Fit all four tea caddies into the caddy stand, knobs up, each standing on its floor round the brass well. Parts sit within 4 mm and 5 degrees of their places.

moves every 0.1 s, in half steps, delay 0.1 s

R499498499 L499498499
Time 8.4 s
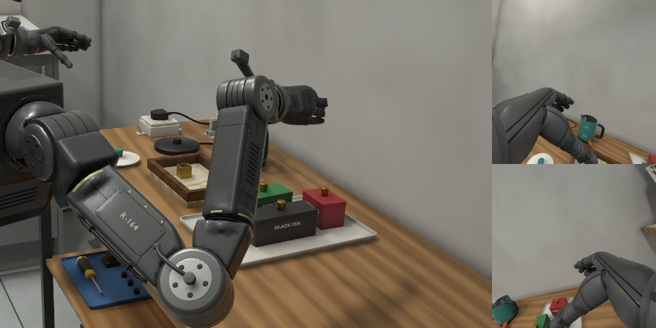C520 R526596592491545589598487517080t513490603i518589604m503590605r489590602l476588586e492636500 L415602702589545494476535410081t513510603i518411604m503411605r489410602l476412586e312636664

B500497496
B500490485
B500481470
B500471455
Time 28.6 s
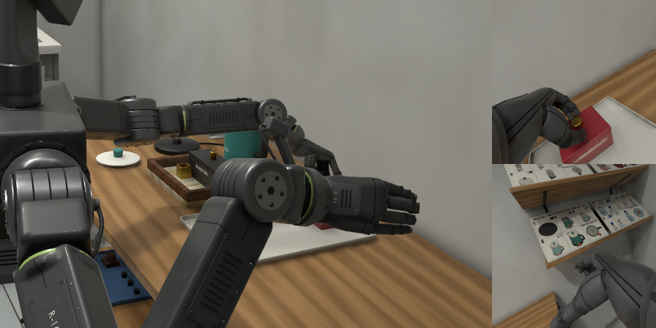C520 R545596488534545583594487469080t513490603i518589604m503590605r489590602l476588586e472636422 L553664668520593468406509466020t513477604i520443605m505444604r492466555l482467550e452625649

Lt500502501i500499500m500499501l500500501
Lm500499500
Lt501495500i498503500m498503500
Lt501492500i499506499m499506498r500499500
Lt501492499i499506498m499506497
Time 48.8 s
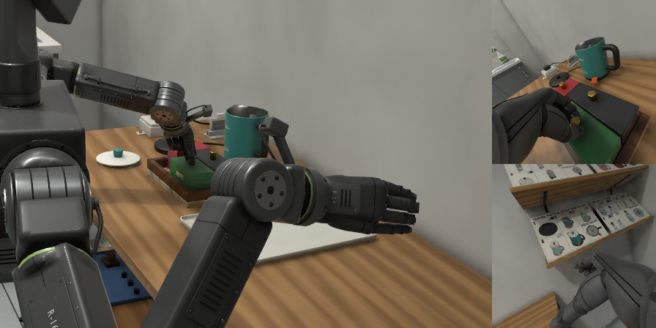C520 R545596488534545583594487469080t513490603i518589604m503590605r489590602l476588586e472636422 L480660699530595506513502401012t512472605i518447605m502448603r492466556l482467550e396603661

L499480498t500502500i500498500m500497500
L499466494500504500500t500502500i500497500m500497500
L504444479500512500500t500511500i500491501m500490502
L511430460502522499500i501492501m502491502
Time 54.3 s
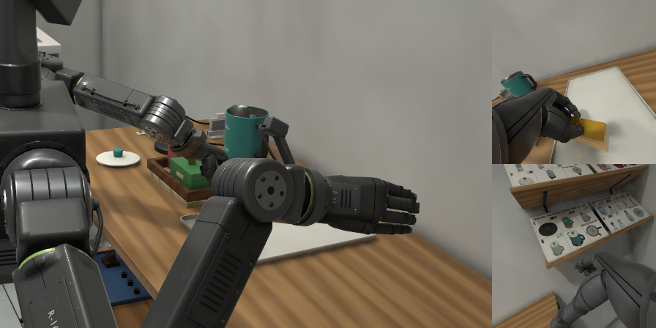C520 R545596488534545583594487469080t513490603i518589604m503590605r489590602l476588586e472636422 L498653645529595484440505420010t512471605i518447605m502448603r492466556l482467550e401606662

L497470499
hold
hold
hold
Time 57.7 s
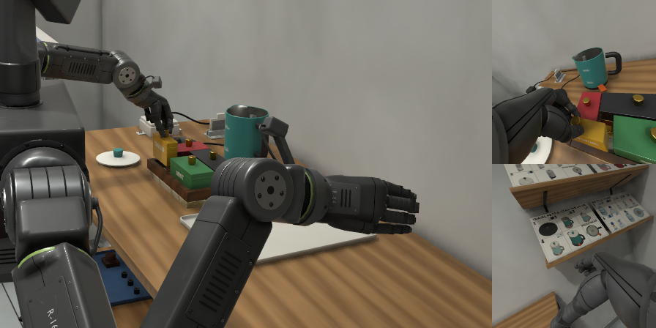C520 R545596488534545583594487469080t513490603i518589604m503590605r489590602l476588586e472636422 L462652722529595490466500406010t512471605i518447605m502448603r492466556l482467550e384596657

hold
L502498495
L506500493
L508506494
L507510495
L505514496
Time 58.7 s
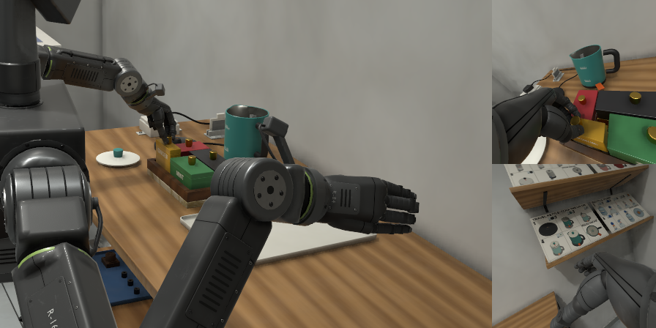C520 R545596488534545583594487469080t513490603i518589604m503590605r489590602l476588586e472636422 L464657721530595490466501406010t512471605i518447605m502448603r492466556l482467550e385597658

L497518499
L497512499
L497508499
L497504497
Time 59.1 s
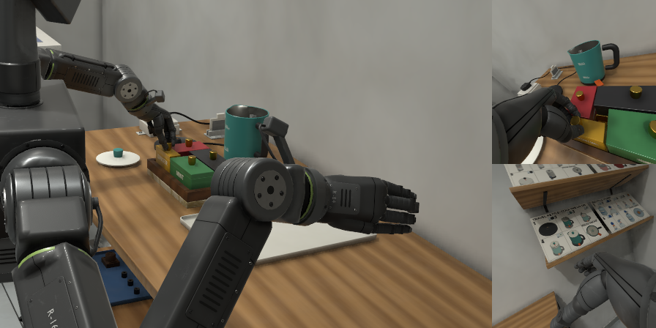C520 R545596488534545583594487469080t513490603i518589604m503590605r489590602l476588586e472636422 L464660721529595490466500406010t512471605i518447605m502448603r492466556l482467550e386598658

hold
hold
hold
Lt500490497i500504499m501505498
L499496498t500497499i500501499m500502499
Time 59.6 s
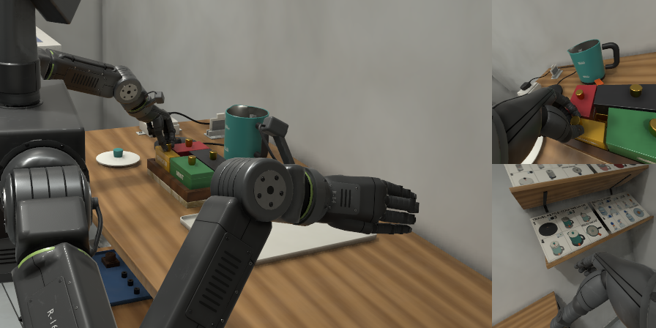C520 R545596488534545583594487469080t513490603i518589604m503590605r489590602l476588586e472636422 L463660721529595490466500406011t512471605i519447605m503448603r492466556l482467550e386598658

Lt500501500i500499500m500499500
L499492498t500501500i500499500m500499500
L497482499t500502500i500498500m500498500
L497466499500502500500t500502500i500497500m500498500
L498438495500504500500t500507499i500494500m500494500e484500494
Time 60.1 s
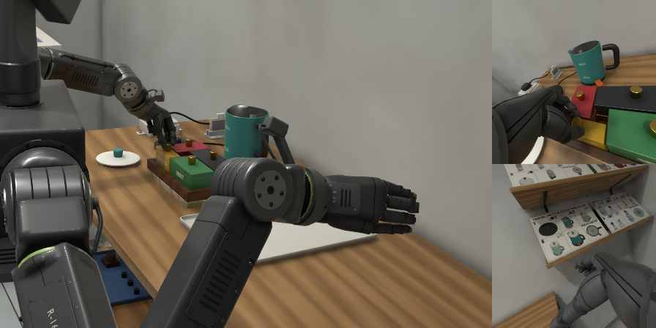C520 R545596488534545583594487469080t513490603i518589604m503590605r489590602l476588586e472636422 L463658721529595490466500406015t512473605i519444605m502446603r492466556l482467550e385597658

L496414486500508500500t500514500i500489501m501487502e475492487
L487406466499516498500t501513500i501490501m502488502e464486483
L478410444500522500500i501495500m502493501
L470424423500526500500m502499501
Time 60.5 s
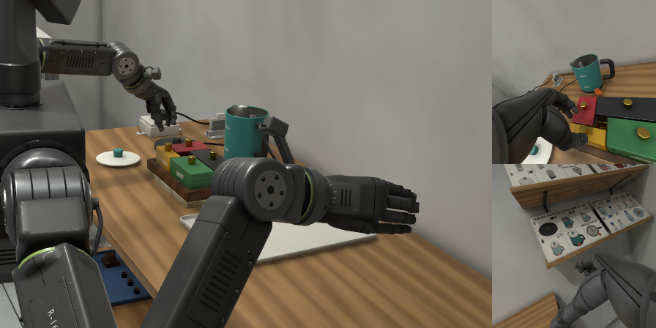C520 R545596488534545583594487469080t513490603i518589604m503590605r489590602l476588586e472636422 L461642716528595487458500409040t512486605i519434606m504433605r492466556l482467550e379595654

L466436412500530500500t500501500m501501500
L465446406499532498500
L467450410497530499500
L472460427497524499500
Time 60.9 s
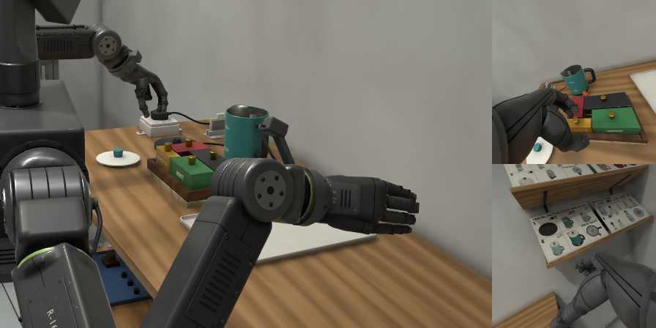C520 R545596488534545583594487469080t513490603i518589604m503590605r489590602l476588586e472636422 L455631700526595483443501418040t513487605i520435605m505434605r492466556l482467550e368591647

L481472447498518501500
L489486470
hold
hold
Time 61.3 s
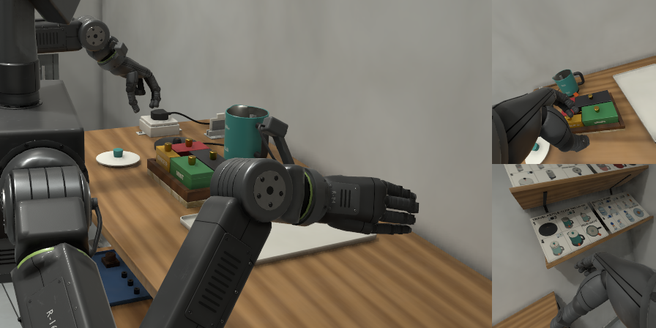C520 R545596488534545583594487469080t513490603i518589604m503590605r489590602l476588586e472636422 L453628693524595481437501423040t513487605i520435605m505435605r492466556l482467550e364590643

hold
hold
hold
hold
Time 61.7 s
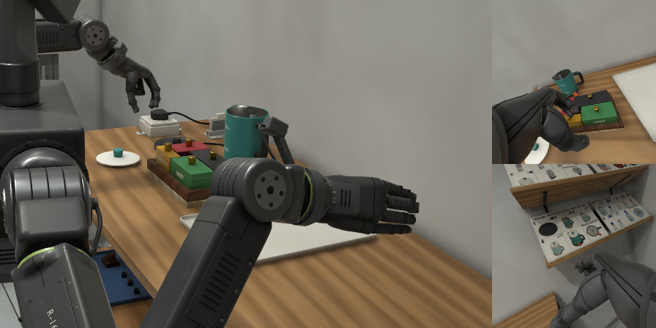C520 R545596488534545583594487469080t513490603i518589604m503590605r489590602l476588586e472636422 L453628693524595481436500423040t513487605i520435605m505435605r492466556l482467550e364590643

hold
hold
hold
hold
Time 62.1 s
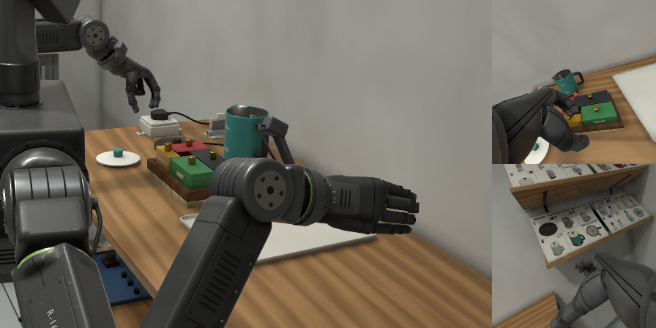C520 R545596488534545583594487469080t513490603i518589604m503590605r489590602l476588586e472636422 L453628693524595481436500423040t513487605i520435605m505435605r492466556l482467550e364590643

done
